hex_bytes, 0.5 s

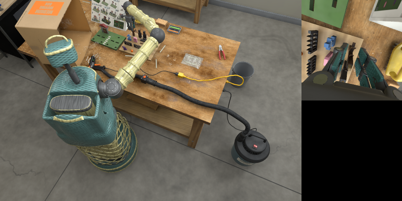R -275 1500 1685, 0 100 0, 43 0 90, 30. Base. Camera 2486, -5 86 50, 100 6 0

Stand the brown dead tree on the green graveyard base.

8057FB817800800800EF1800800800
